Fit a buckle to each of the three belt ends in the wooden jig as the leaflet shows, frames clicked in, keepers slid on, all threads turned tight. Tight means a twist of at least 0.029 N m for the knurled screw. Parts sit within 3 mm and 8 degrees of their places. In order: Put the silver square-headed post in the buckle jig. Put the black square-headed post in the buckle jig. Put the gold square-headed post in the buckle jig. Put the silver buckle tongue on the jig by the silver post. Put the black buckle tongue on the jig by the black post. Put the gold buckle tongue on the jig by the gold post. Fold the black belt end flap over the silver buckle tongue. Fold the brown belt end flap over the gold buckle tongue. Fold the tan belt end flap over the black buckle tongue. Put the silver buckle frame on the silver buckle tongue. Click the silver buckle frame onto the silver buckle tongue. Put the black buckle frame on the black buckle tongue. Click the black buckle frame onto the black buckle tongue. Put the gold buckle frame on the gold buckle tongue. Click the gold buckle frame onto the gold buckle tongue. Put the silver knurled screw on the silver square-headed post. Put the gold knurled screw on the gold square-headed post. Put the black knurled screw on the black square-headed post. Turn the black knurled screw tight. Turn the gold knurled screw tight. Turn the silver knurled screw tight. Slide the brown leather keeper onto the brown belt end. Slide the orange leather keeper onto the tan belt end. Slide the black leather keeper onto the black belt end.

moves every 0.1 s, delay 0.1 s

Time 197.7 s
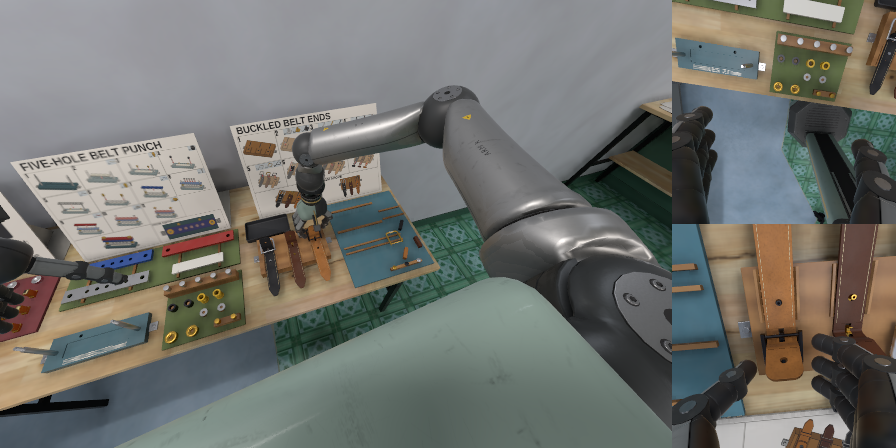C554 R480656361494600501405495469053t500464645i523535647m500534647r477534647e550554346 L389592280500600500592500538126t500576645i523426647m500426647r477426647e367513210 E478554

R543479499499500499500e537485498
R553488499e544487495
R555495499
R556499499500500499500
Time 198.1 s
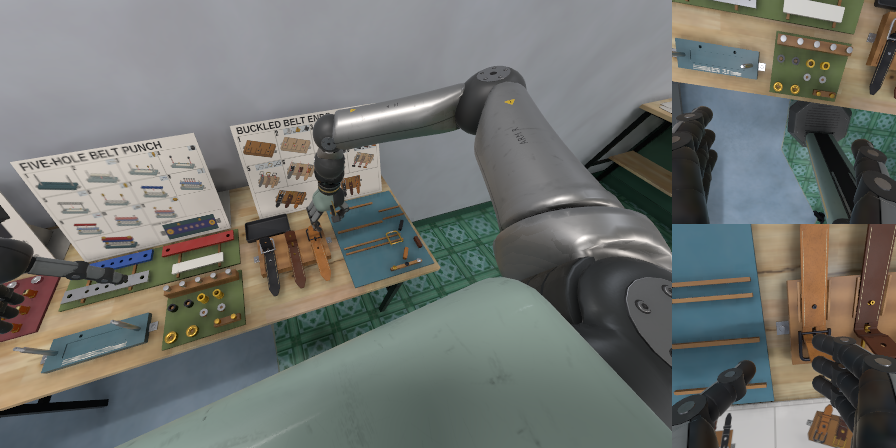C554 R496647361495600501405496469054t500463645i523535647m500535647r477535647e565546345 L389591280500600500592500538126t500576645i523426647m500426647r477426647e367513210 E478554

R555499499
R555500499499500499500
R555500499e542499482
R556500499e541499479
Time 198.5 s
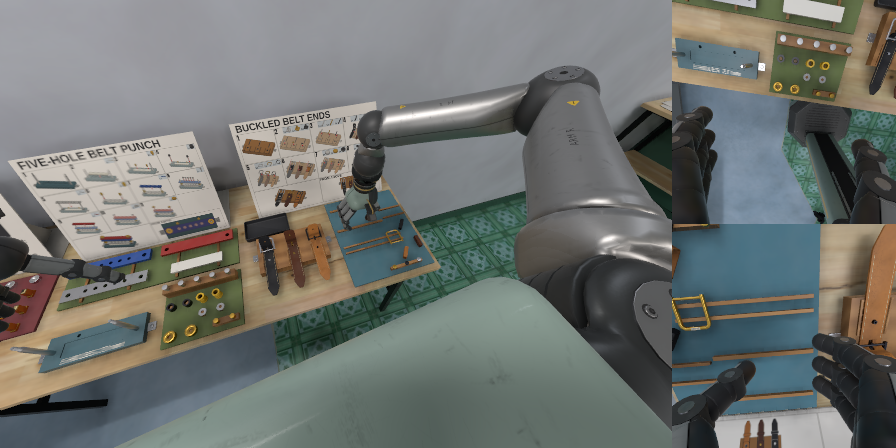C554 R519646361496600501405496469054t500463645i523535647m500535647r477535647e587546339 L389590280500600500592500538126t500576645i523426647m500426647r477426647e367512210 E478554

R555502498500501498500e537501479
R552510498
R547519499499500499500
R534530499
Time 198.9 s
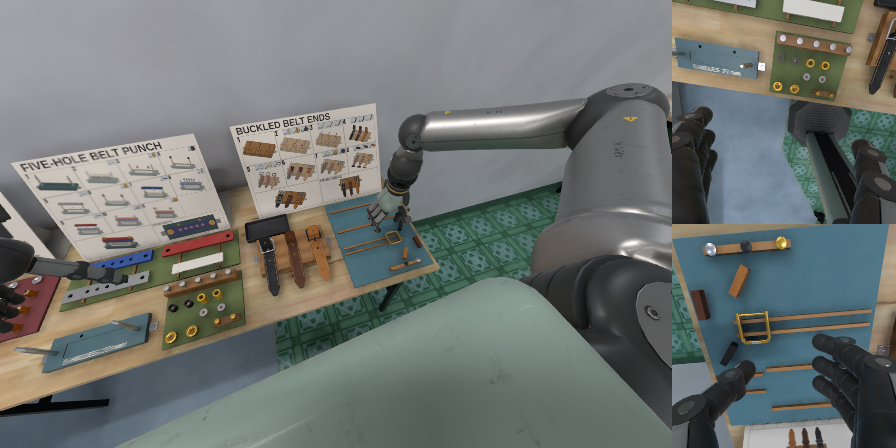C554 R543650361497600501405498470054t500463645i523535647m500535647r477535647e604548329 L389592280500600500592500538126t500576645i523426647m500426647r477426647e366513211 E478554

R518535499
R507532499
R501523499
R500512499
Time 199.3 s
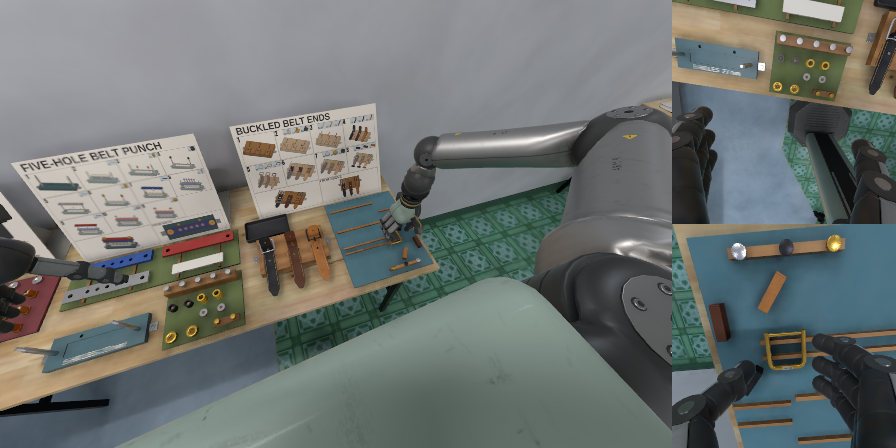C554 R553664361498600499405498469054t500463645i523535647m500535647r477535647e607554327 L389592281500600500592500538126t500576645i523426647m500426647r477426647e366513211 E478554

R500503499501500500500
hold
R500499499
hold
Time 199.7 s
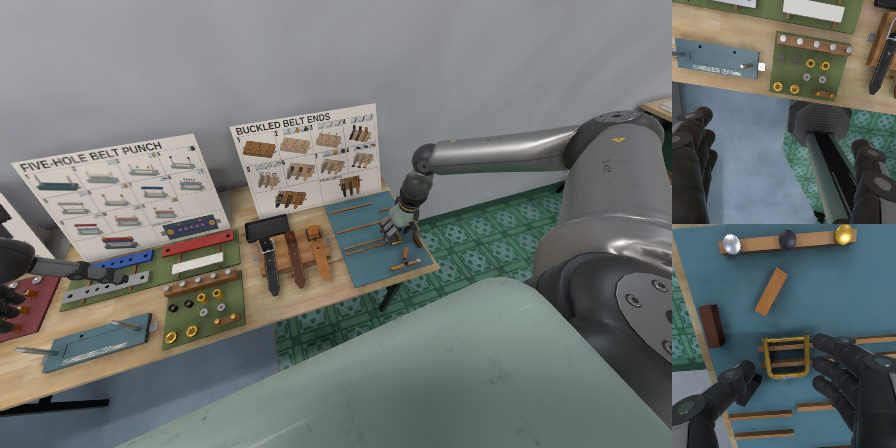C554 R553667361498600500405498470054t500463645i523535647m500535647r477535647e607555327 L389592280500600500592500538126t500576645i523426647m500426647r477426647e366513211 E478554

hold
R499499499
R498499499
hold
hold
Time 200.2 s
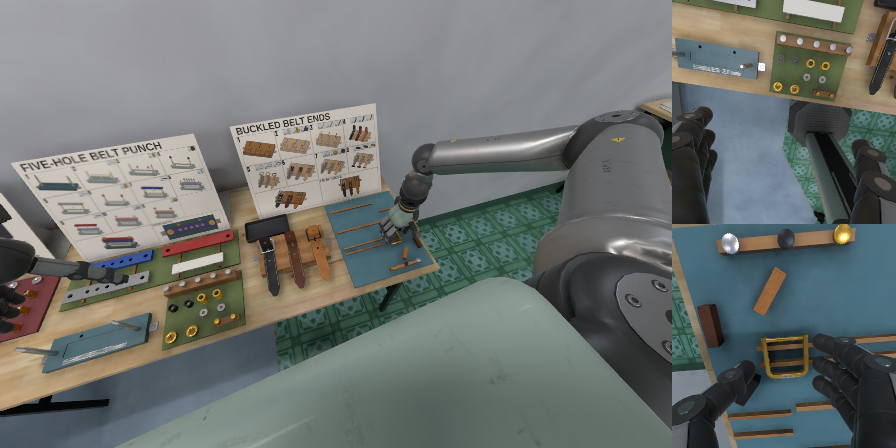C554 R552667361498600500405498470054t500463645i523535647m500535647r477535647e607555327 L389592280500600500592500538126t500576645i523426647m500426647r477426647e366513211 E478554

hold
R500505499
R499511500499500500500e491502507
R499512500
R500509500
